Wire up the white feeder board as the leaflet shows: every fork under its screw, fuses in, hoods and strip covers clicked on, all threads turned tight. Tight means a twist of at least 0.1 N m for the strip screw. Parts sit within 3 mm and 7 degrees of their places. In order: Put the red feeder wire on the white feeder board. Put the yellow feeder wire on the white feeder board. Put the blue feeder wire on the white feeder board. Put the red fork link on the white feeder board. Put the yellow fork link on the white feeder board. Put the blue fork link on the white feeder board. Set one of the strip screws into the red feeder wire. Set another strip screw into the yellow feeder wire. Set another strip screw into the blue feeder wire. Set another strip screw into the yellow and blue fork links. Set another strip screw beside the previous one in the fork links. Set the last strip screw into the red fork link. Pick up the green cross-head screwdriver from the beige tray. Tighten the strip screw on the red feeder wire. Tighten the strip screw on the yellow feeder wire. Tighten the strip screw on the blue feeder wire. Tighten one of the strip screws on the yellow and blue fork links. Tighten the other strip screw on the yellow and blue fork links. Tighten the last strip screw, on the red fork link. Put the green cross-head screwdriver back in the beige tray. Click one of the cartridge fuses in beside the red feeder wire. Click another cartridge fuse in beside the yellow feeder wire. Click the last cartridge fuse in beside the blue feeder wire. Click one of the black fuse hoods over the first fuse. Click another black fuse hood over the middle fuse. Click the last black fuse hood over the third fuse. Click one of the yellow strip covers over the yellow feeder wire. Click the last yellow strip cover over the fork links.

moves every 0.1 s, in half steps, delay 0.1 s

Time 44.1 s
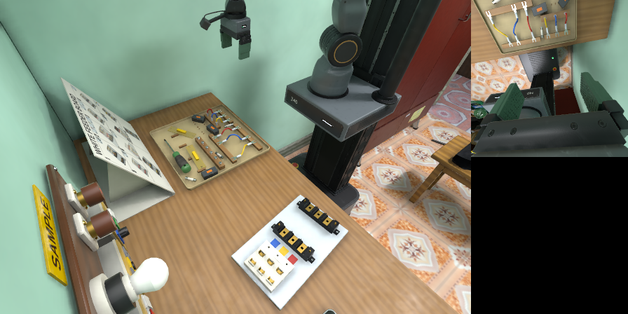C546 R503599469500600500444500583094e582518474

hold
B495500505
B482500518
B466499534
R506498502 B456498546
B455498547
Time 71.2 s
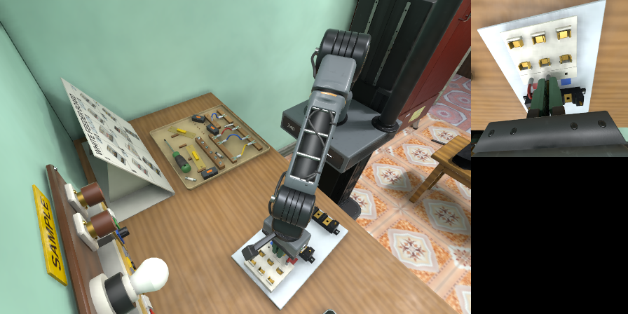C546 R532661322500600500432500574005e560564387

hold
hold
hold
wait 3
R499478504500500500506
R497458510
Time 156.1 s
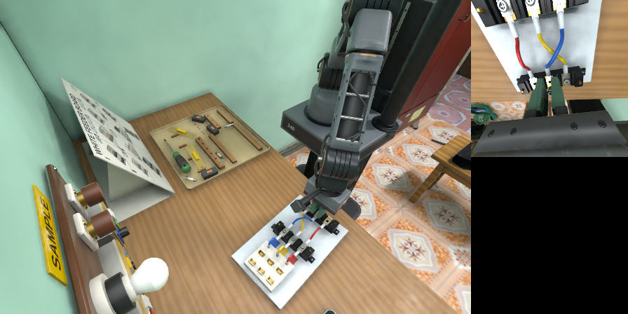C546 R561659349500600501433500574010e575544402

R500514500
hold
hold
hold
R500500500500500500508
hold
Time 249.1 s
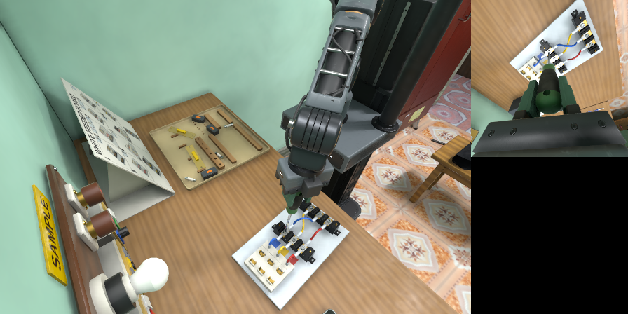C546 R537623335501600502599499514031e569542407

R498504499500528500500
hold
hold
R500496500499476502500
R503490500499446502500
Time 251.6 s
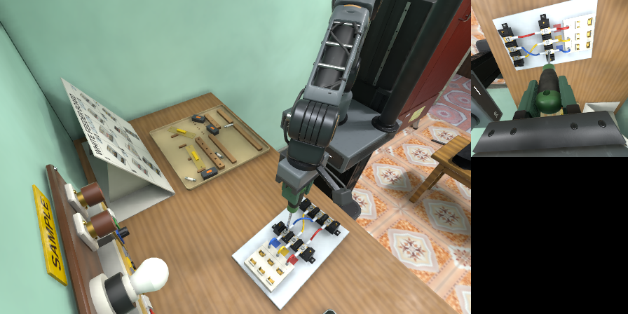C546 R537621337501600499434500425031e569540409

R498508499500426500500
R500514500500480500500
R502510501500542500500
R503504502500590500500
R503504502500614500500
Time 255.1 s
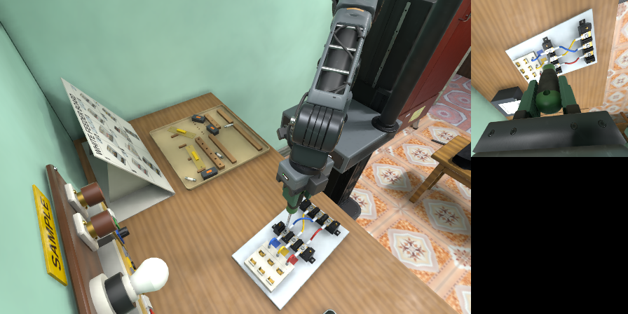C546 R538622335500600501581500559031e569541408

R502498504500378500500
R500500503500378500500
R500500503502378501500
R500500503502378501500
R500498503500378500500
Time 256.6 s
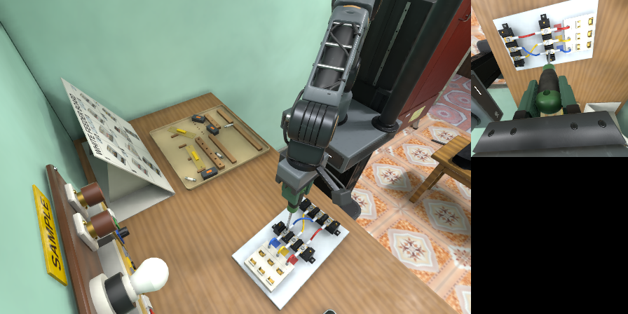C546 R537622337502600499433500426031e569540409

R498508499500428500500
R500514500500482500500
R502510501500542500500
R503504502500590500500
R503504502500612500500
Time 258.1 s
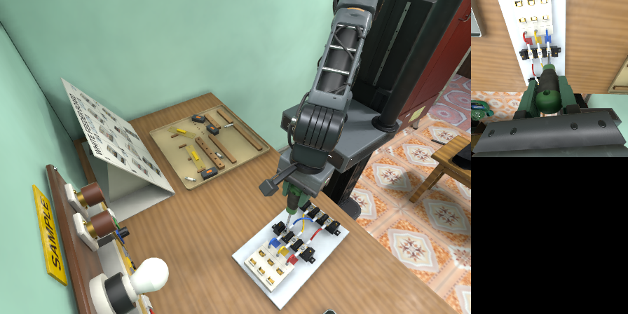C546 R538623337498600500435499576031e570541409

R501504496497620498500
R501504496497618498500
R499504494498618499500
R499504494497618500500
R498504496497618500500
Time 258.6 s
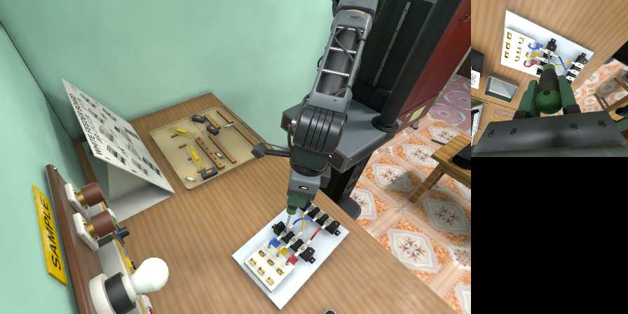C546 R538623336499600502535498594031e569542407

R498504496497620500500
R497504498497620500500
R497504498497618500500
R497504498497610500500
R498504499499572502500
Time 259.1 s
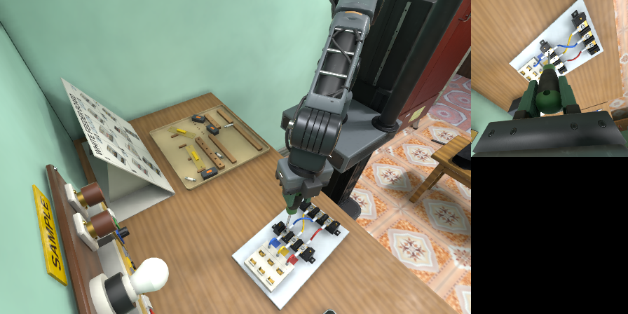C546 R537623336501600502599499515031e568542407

R498502499499530502500
hold
hold
R501496498499474502500
R501488498499446502500
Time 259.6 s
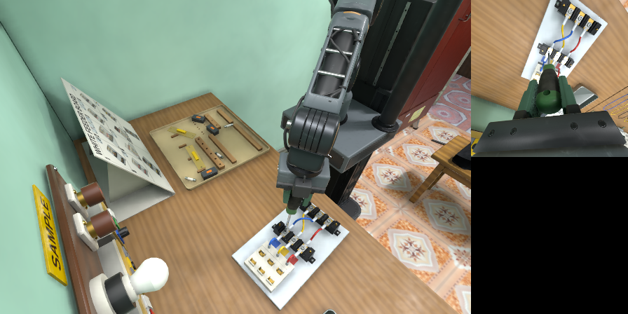C546 R537623336501600502598499482031e568542407

R501488498497414500500
R503494500498392499500
R504500501500380500500
R504500501500378500500
R503498502500376500500
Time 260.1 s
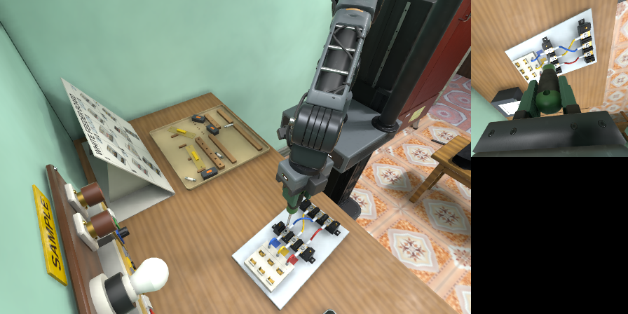C546 R538622335500600501582499558031e569541408

R500498503500378500500
R500500503500378500500
R499500504500378500500
R499500504500378500500
R499498504500376500500
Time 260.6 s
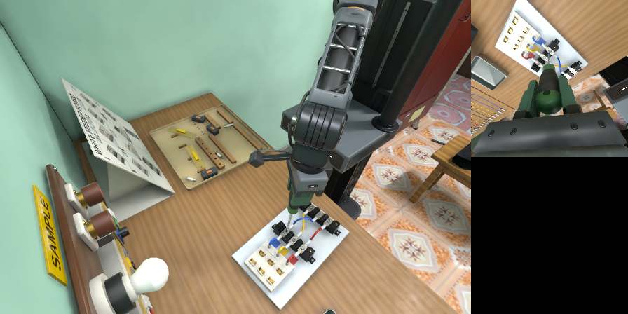C546 R538622336499600500484500599031e570541409

R499500502500376500500
R499500502500376500500
R499500502500378500500
R496498502499378502500
R496500502499378502500
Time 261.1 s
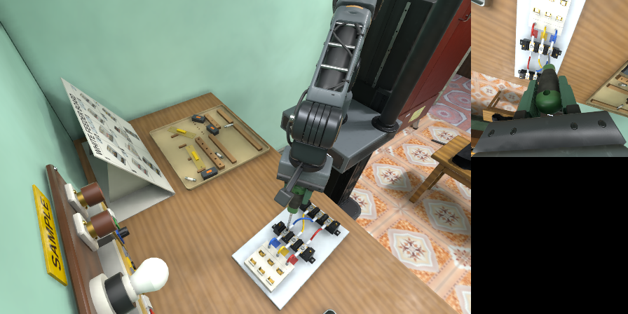C546 R538622337500600499404500528031e570540409

R497500500500378500500
R497500500500378500500
R496500499500376500500
R497500498500376500500
R498500496500384500500
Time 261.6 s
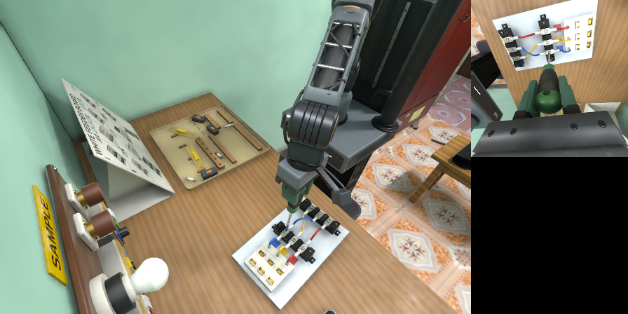C546 R537622337501600499433500426031e569540409

R498506499499428502500
R500512503499480502500
R502510501500542500500
R502504501501590498500
R502504501501614498500
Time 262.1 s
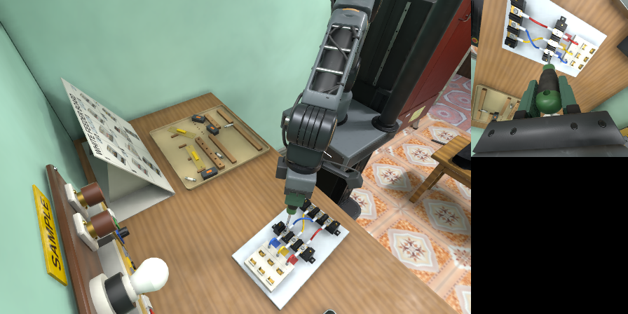C546 R537623337501600499469499405031e569541409

R503504502500618500500
R504504501498618499500
R504504501500618497500
R503504500500618497500
R504504498500618497500
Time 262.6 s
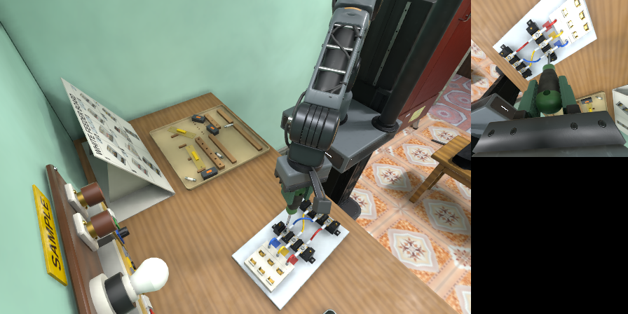C546 R537623337499600498402499479031e569540409

R504504498500618497500
R505504496498618499500
R505504496498620499500
R504504495498620499500
R501504496497618498500
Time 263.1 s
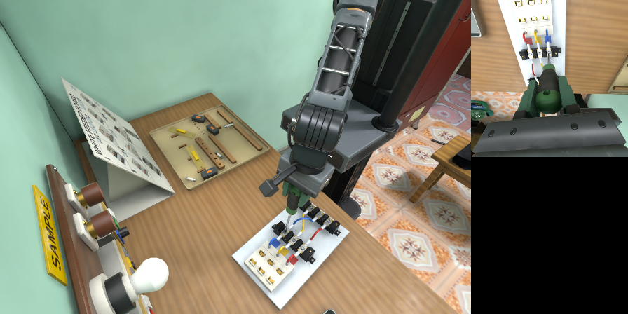C546 R538623337498600500435498576031e570541409

R501504496497618498500
R501504496497618498500
R501504496497618500500
R499504494497620500500
R498504496497620500500
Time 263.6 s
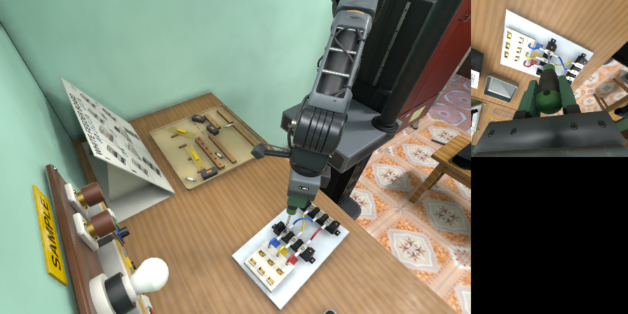C546 R538623336499600502535499594031e569542407

R497504498497620500500
R497504498497618500500
R497504498497618500500
R497504498497610500500
R498504499499572502500
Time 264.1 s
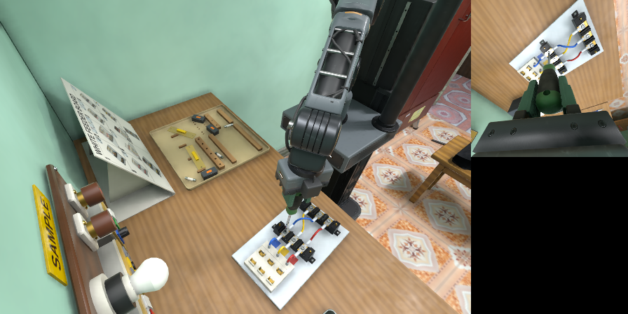C546 R537623336501600502599499514031e568542407

R498504499499530502500
hold
hold
R500496497499474502500
R501488498499446502500
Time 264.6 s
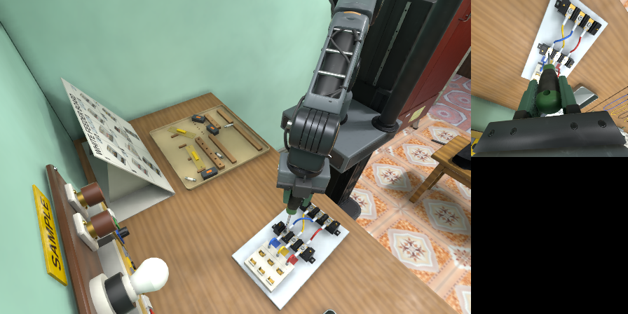C546 R537623336501600502598499482031e568542407

R501488498497414500500
R503494500498392499500
R503500500500380500500
R503500502500378500500
R502498504500378500500
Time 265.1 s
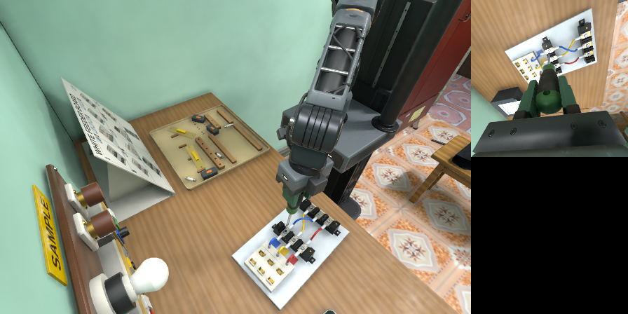C546 R538622335500600501581499558031e569541408

R500498503500378500500
R502500501500378500500
R502500504500378500500
R499500504500378500500
R498500503500376500500
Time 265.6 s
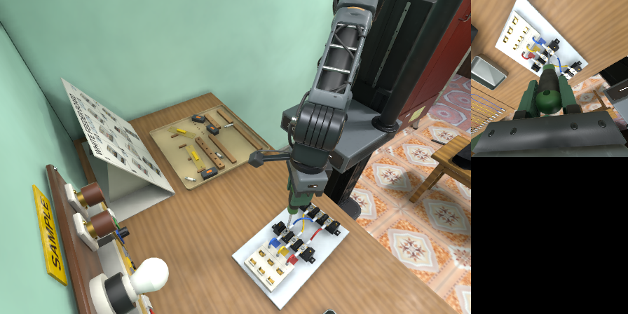C546 R538622336499600500484500599031e570541409

R499500502500376500500
R499498502499376502500
R498498503499378502500
R498500503500378500500
R497500500500378500500
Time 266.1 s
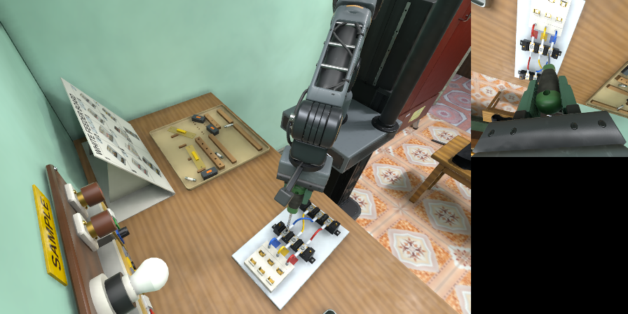C546 R538622337500600498404500528031e570540410

R497500500500378500500
R497500500500378500500
R496500499499378502500
R497500498499378502500
R497500498499386502500
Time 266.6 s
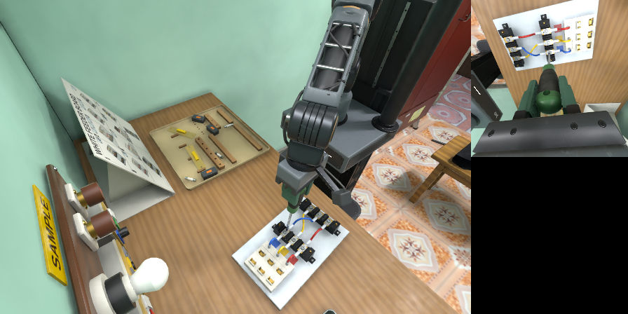C546 R537622337502600499433500425031e569541409

R498506499500426500500
R500512500500480500500
R502510501500536500500
R502504501500578500500
R502504501501600498500
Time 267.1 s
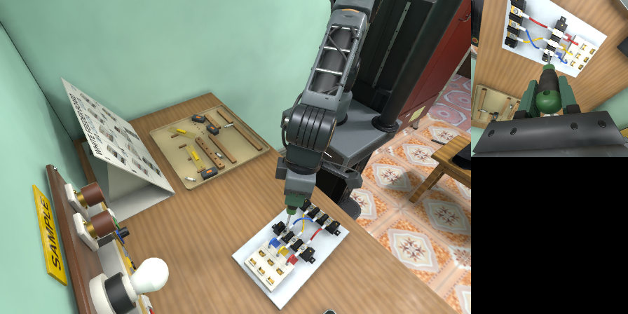C546 R537623336501600499471499404031e568541408

R503504502501604498500
R503504502500606500500
R504504501498598499500
R503504500500564497500
hold
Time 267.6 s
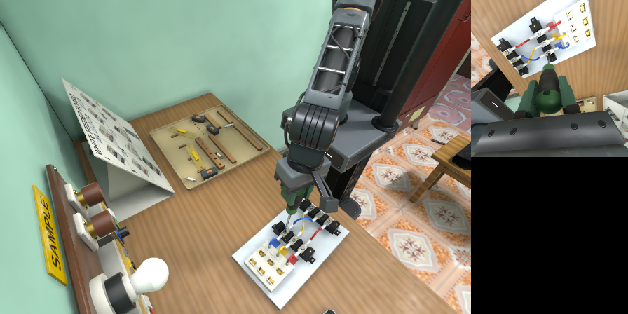C546 R537623337500600498407499464031e569540409

hold
hold
R503504500500536497500
R503504500500570497500
R506502499500586497500
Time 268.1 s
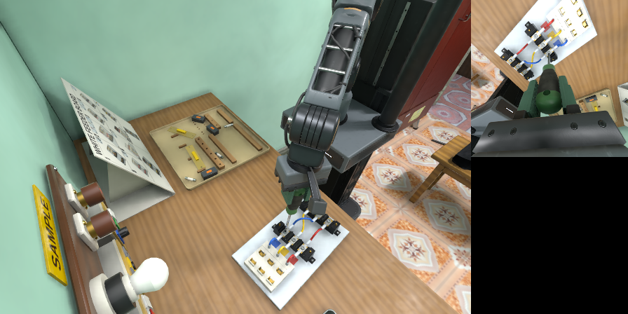C546 R537623337500600498401499483031e569541409

R506502499498582499500
R504502498498554499500
hold
hold
hold
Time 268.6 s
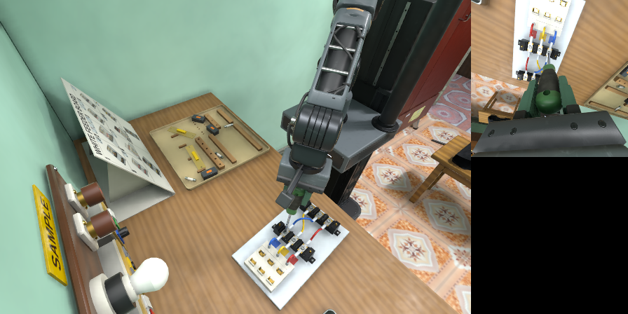C546 R538623337498600499407499536031e570540409

R503502500498534496500
R504502498498570496500
R502502497500584497500
R502502497500580497500
R502502497497552498500
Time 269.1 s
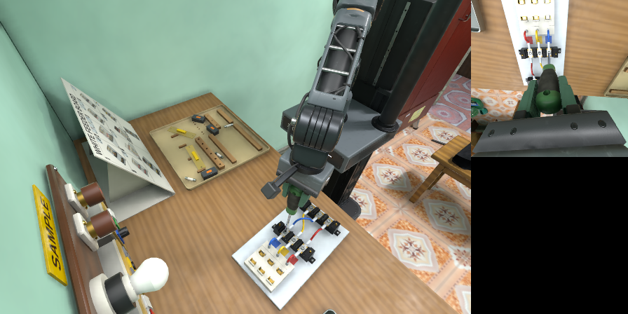C546 R538623337498600500428498569031e570541409

R503502500497522498500
hold
hold
R502502497497548498500
R502502497497588498500
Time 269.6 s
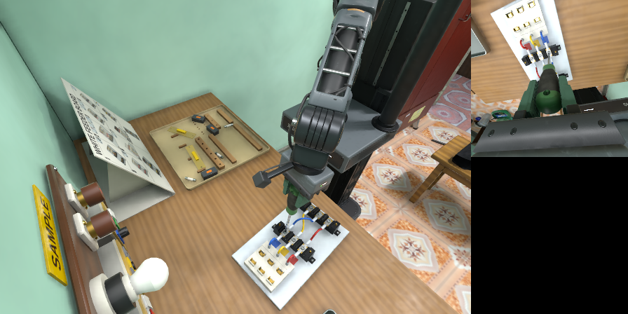C546 R538624337498600500446499584031e570541408

R501502496497568498500
R500502497497528498500
hold
hold
R501490498497500498500
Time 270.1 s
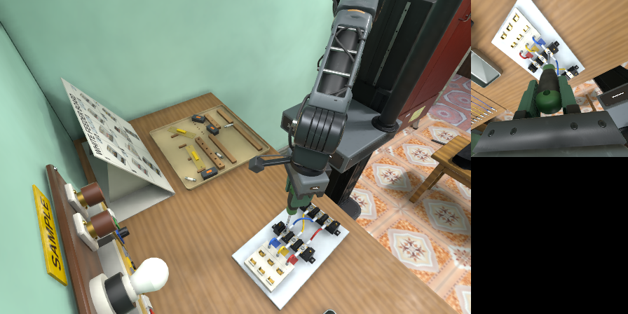C546 R538624336498600501484499599031e570541408

R502476497498496499500
R504454498497500498500
R503442502
R504462508500496500500
R510482510502482501500
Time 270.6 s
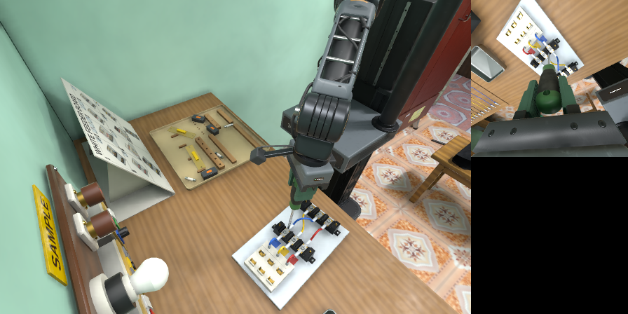C546 R539616336499600500484500599031e571539411

R513496512500458500500
R512498511500436500500
R512500511500422500500
R514500511502418501500
R515500514502418501500
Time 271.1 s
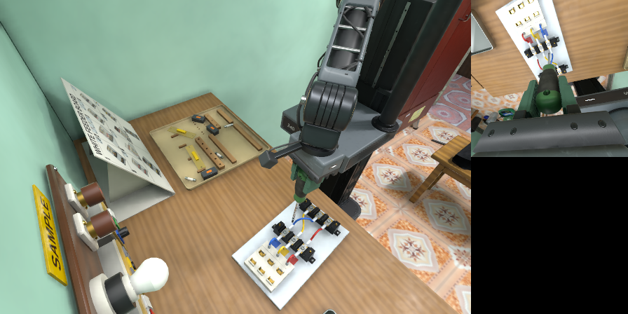C546 R541614339499600499444500583031e573537414

R515500514501418498500
R513500512501416498500
R513500512500416500500
R513500512500418500500
R513498512500418500500
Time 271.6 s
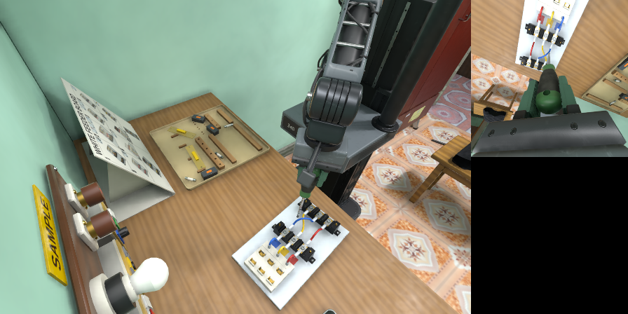C546 R545614342500600499402500521031e575535417

R513498512500418500500
R513500512500416500500
R513500512500416500500
R513500512500416500500
R515500514500418500500
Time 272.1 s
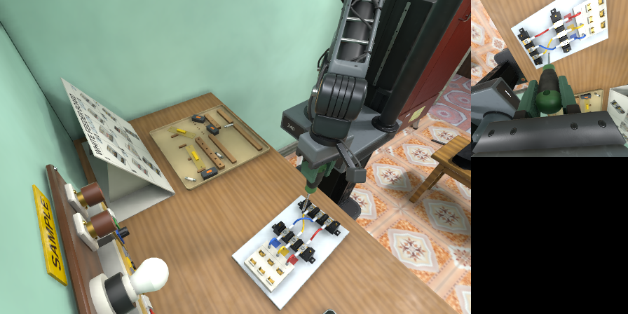C546 R548614346501600499415500448031e576534421

R513500512500418500500
R513500512500416500500
R513500512500416500500
R515500514500416500500
R513500512500418500500
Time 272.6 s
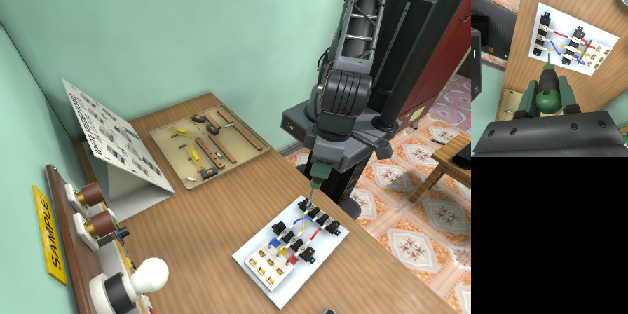C546 R552614349502600499475500403031e578532424

R513500512500418500500
R513500512500418500500
R513500512500420500500
R513500512500426500500
R513502512500444500500
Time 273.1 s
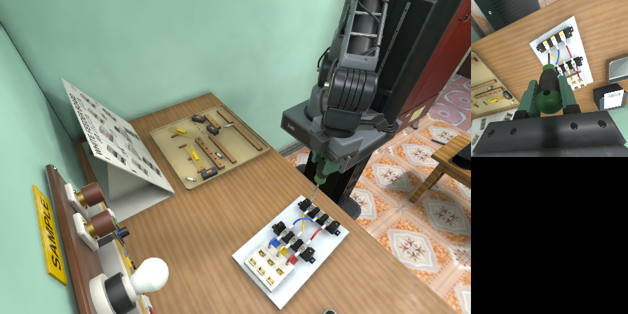C546 R556614352502600500547499412031e580531427

R513506512500466500500
R508522509
R503532502500496500500
R500526500
hold
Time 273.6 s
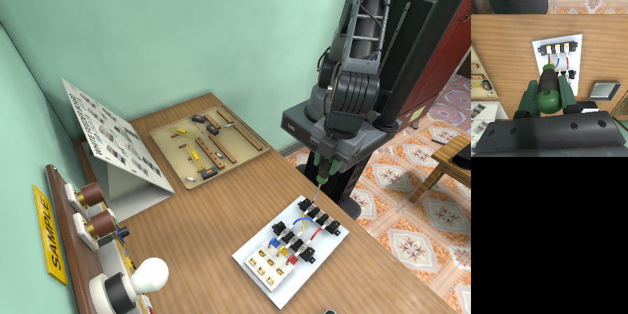C546 R558618355501600501570499429031e580531427

hold
hold
R499510502
R500520503501508498500
R500516503501548498500
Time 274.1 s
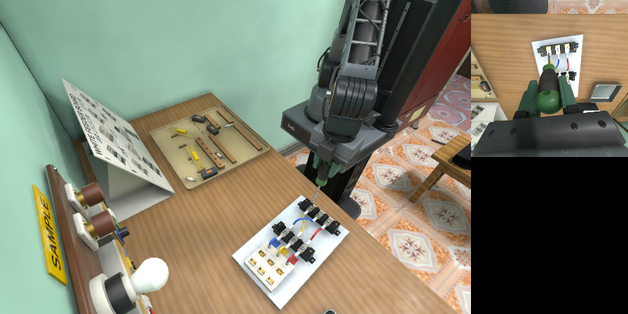C546 R558620355501600501570499429031e580531426

R499506502500592500500
R500500503500614500500
R500500503500618500500
R500500503500620500500
R502500501500620500500
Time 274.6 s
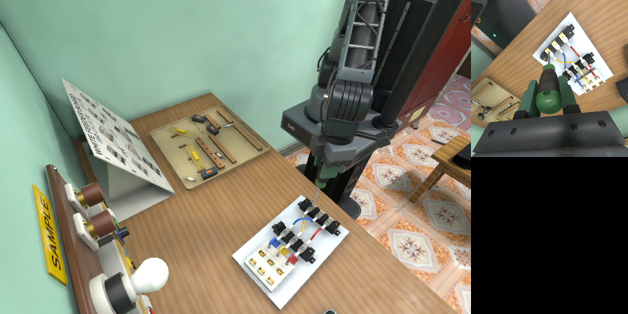C546 R558622356502600499501499400031e580531427

R502500501500618500500
R502500501500610500500
R502500501500572500500
hold
hold
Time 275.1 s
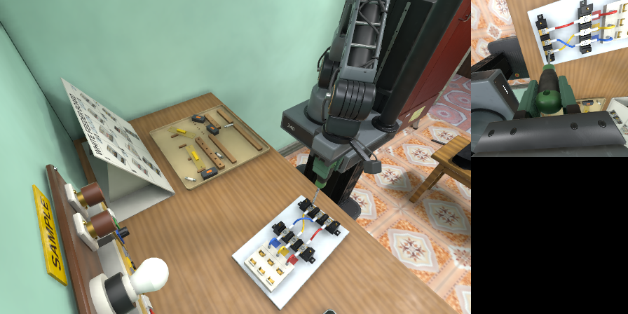C546 R559622356500600498419499441031e581531427

hold
R500502500498548499500
R502502501498594499500
R503502500500614500500
R503502500500616500500
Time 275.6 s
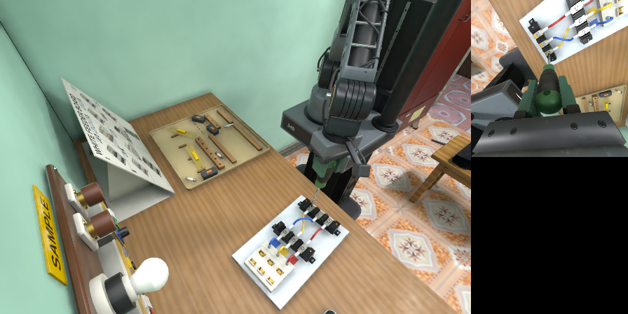C546 R559622356499600498404499472031e581531428

R501502498500616500500
R501502498498614499500
R501502498500614500500
R501502498500616500500
R501502498500616500500
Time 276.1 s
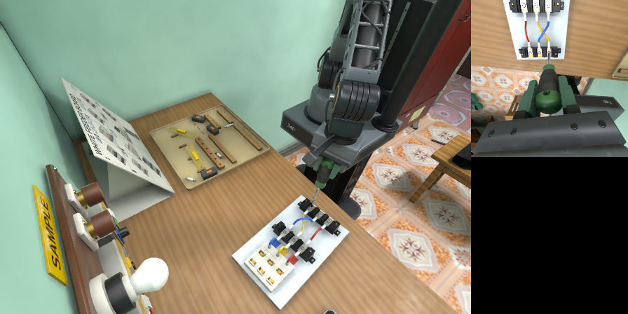C546 R559623356498600500428498570031e581531427

R500502497500616500500
R500502497500616500500
R498502499500614500500
R498502499499616502500
R498502499499616502500
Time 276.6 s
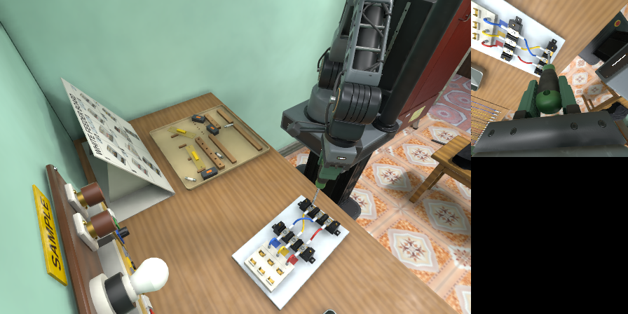C546 R559623355499600502525498597031e580531425

R498502499500616500500
R497502500500616500500
R497502500500616500500
R497502500500606500500
R500502500500568500500
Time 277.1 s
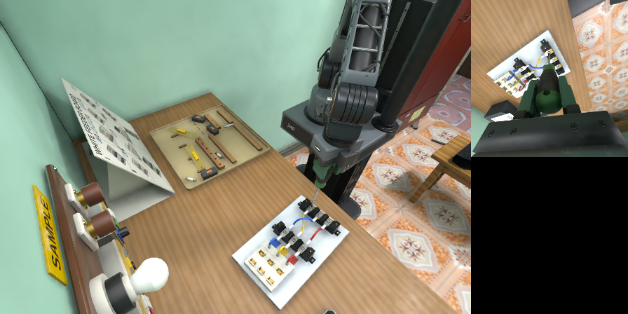C546 R559623355501600503597498525031e580532425

R500502500
R500502500500504500500
hold
hold
R500494500500474500500
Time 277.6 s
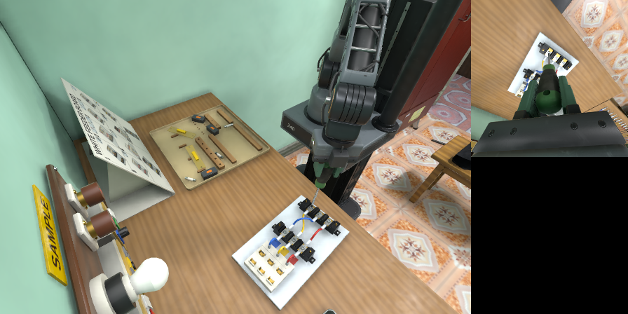C546 R558623355502600502600499495031e580532425

R500488500500444500500
R502488501500414500500
R503494500500392500500
R503498500500380500500
R502500501500378500500
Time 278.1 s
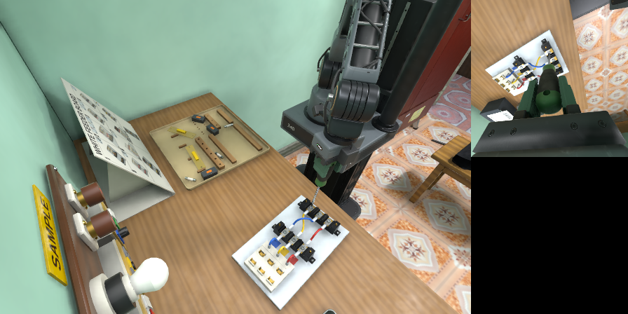C546 R559621355500600503586499550031e580531426

R500500503500376500500
R502498501500378500500
R502498501501378498500
R500500503501378498500
R499500504500378500500
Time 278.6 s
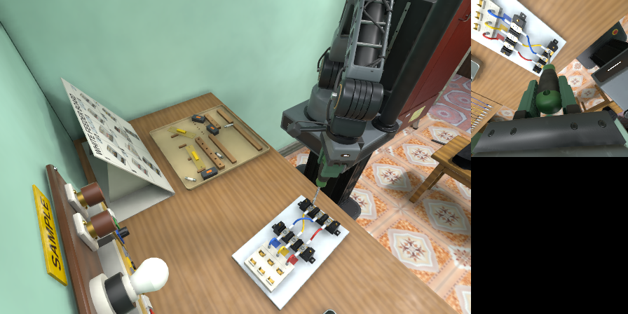C546 R559621355498600501492499600031e581531427

R499500502500378500500
R499500502500376500500
R499500502500376500500
R498498503500378500500
R499498502500378500500
